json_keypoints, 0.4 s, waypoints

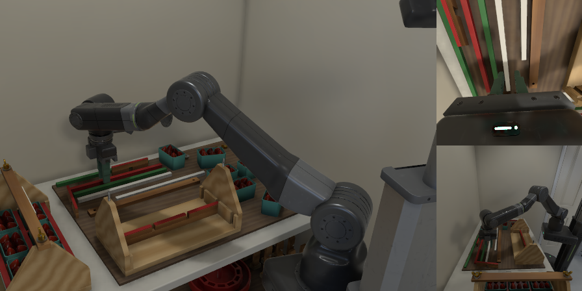R 602 482 82, -1 -1 -100, -95 -31 1, 23. Base. Camera -676 552 834, 85 -29 -45, -29 -95 5
{"arm": {"points": [602.5, 483.0, 201.8, 622.0, 488.5, 81.6, 581.4, 475.4, 82.0]}, "base": [0.0, 0.0, 0.000]}

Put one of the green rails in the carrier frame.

{"arm": {"points": [640.5, 508.5, 181.2, 660.6, 514.8, 61.2, 620.1, 501.7, 61.3]}}
